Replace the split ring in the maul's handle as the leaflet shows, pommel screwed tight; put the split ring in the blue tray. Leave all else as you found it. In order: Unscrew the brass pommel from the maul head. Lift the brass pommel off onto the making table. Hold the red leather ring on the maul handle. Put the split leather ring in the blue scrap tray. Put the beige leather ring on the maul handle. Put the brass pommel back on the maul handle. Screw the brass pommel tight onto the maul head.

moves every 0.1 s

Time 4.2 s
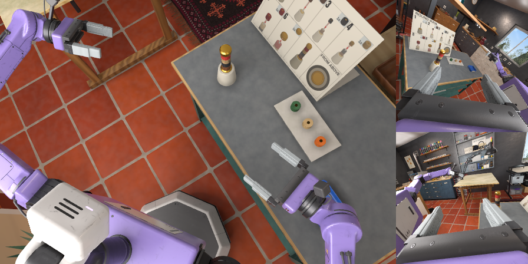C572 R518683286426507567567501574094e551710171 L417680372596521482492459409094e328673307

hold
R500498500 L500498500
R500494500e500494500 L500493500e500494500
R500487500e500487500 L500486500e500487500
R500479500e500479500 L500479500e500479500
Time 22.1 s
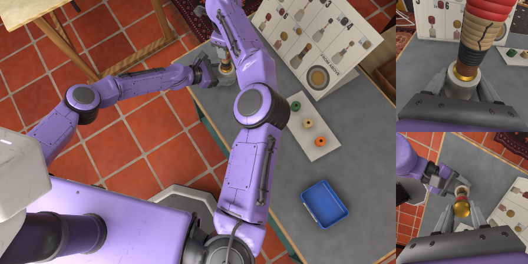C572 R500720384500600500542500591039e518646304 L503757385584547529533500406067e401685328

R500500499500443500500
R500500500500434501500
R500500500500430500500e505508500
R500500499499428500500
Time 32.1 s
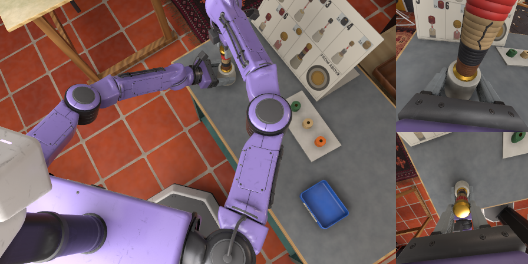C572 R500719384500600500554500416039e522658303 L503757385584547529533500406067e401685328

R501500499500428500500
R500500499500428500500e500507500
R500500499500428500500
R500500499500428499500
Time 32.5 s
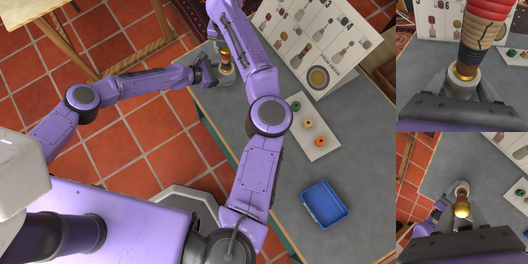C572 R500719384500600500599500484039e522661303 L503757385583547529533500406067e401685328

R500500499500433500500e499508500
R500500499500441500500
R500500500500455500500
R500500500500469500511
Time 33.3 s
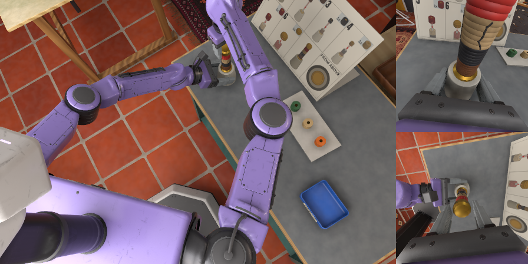C572 R500719384500600500583500556050e522663303 L503757385583547529533500406067e401685328

R500500500500519500500
R500500500500537500500
R500499500500555500500e500497501
R500499500500565500500
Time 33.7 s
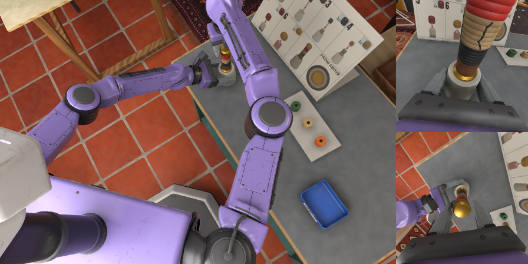C572 R500719384500600500599500516050e522662303 L503757385583547529533500406067e401685328

R499499500500570500500
R499500500500572500500e500496500
R500500499500572500500
R500500499500572500500
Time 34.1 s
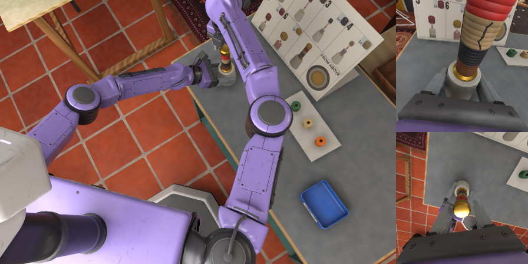C572 R500719384500600500578500438050e522660303 L503757385583547529533500406067e401685328

R500500500500572500500
R500500500500572500500e499495501
R500500500500572500500
R500500500500572500500
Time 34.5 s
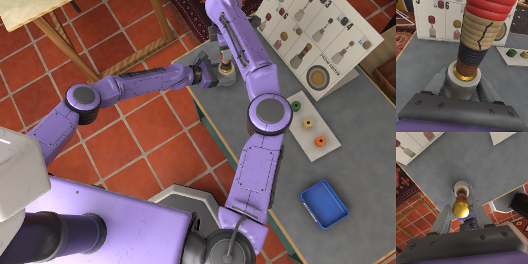C572 R500719384500600500507500400050e522658303 L503757385583547529533500406067e401685328

R500499500500572500500
R500499500500572500500e499493500
R500500500500572501500
R500500500500572501500
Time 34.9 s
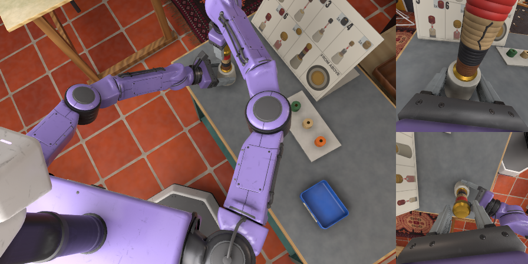C572 R500719384500600500431500428050e522655303 L503757385583547529533500406067e401685328

R501500500500572500500e499494500
R500499500500572500500
R500500499500572500500
R500500499500572500500e498493501
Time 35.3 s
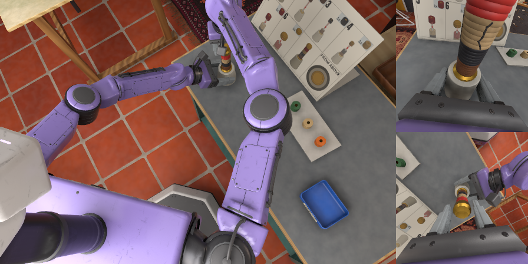C572 R500719384500600500400500503050e522653303 L503757385583547529533500406067e401685328

R500500500500572501500
R500500500500572501500
R500499500500572500500e497493500
R500499500500572500500
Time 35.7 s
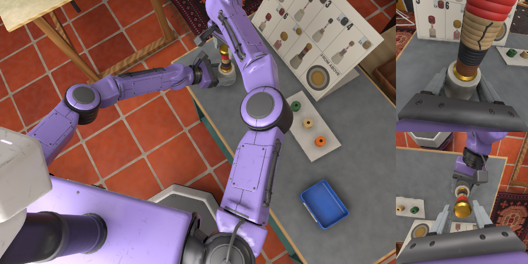C572 R500719384500600500435500576050e521650304 L503757385583547529533500406067e401685328

R500500500500572500500
R500500500500571500500
R500499500500566500500e497493499
R500499500500559500500
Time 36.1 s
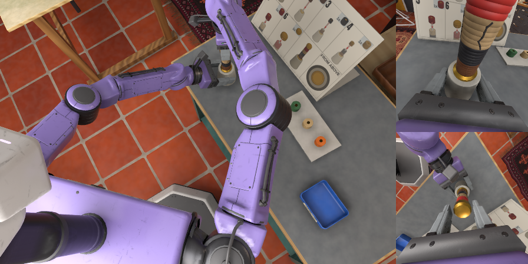C572 R500719384500600500510500600050e519647304 L503757385583547529533500406067e401685328

R500500500500545500500
R500500500500531500500
R500500500500517500500
hold
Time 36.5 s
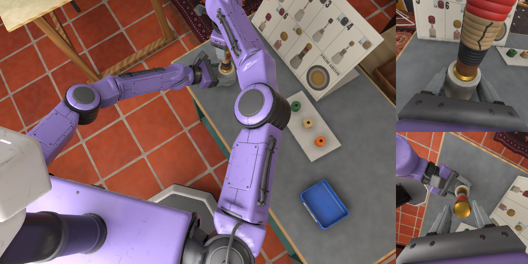C572 R500719384500600500544500590050e518646304 L503757385583547529533500406067e401685328

hold
R500500499500500500460
R500500499500499500460
R500500500500499500460
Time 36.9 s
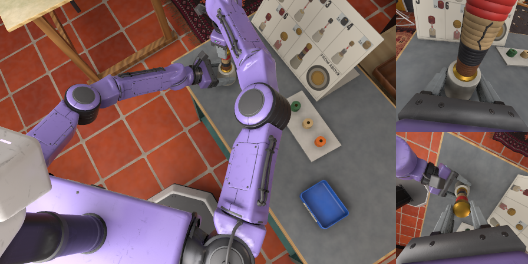C572 R500719384500600500545500590039e518646304 L503757385583547529533500406067e401685328

R499500500500500500490
R499500500500500500490
R499500499500500500490
hold
hold
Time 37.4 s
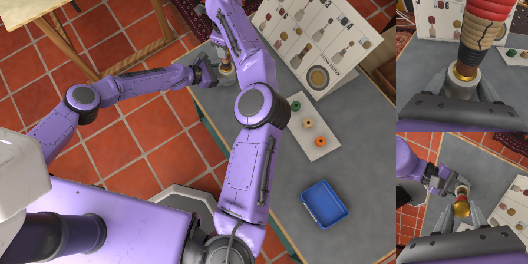C572 R500719384500600500545500590039e518646304 L503757385584547529533500406067e401685328

hold
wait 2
R500500500500481500500
R500500500500462500500
R500500500500443500500e506508499
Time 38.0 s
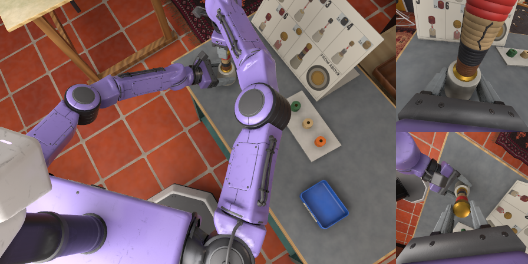C572 R500719384501600500529500596039e518646304 L503757385583547529533500406067e401685328

R500500499500435500500
R500500499500430501500
R500500499500428501500
R499500500499428500500e503510499
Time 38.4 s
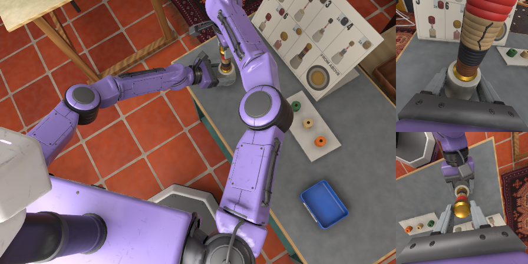C572 R500719384500600501453500588039e520649304 L503757385583547529533500406067e400685328

R499500500499428500500
R500500500499428500500
R500500499500428500500e505509499
R500500499500428500500
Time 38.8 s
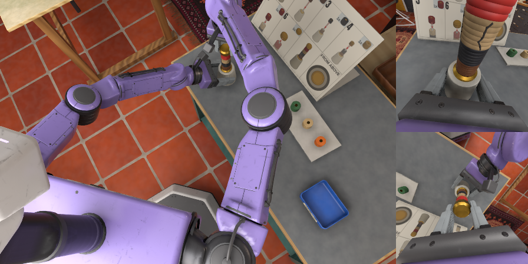C572 R500719384500600500403500525039e521652304 L503757385583547529533500406067e401685328

R500500499500428500500
R500500499499428500500e502508501
R500500499499428500500
R500500499499428500500
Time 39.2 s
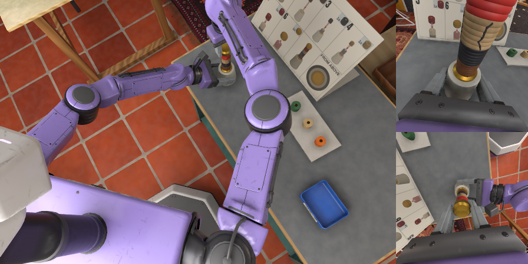C572 R500719384500600501411501454039e522654303 L503757385583547529533500406067e401685328

R500500499499428500500e501509499 Le502501500
R501500499499428500500
R501500499499428500500
R501500499499428500500e500508499
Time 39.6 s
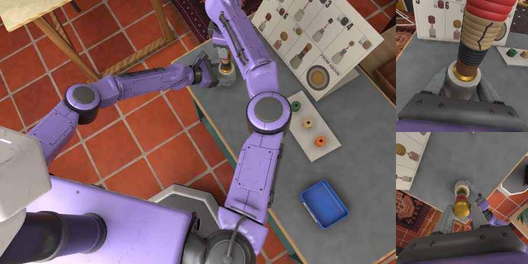C572 R500719384500600500484500401039e522657303 L503757385583547529533500406067e401685328

R501500499500428500500
R501500499500428500500
R501500499500428500500e501508499
R501500499500428500500
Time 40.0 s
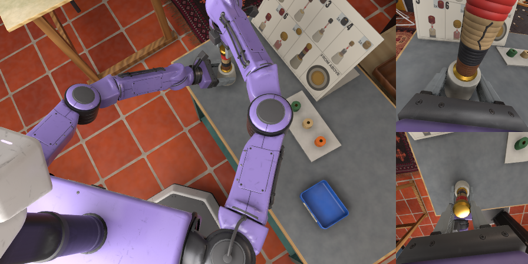C572 R500719384500600500563501422039e523659303 L503757385583547529533500406067e401685328

R500500499500428499500
R500500499500428499500e499508500
R500500500500429499500
R500500500499433500500
